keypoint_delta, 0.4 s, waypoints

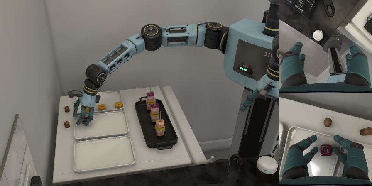R -267 808 1004, -37 91 -17, -42 0 91, 40, tips 19 -29 131, 19 28 131, -19 29 132, -19 -29 132. L 379 553 700, 0 100 0, -71 0 70, 112, tips 19 66 131, 19 -66 131, -19 -66 131, -19 66 131. Base. Camera 837, -1 56 83, 100 1 0

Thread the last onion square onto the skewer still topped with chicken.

R501502500497500503501500495t500503500i500497500m500496499r500504499 L500500500500500500500500500 B500500500
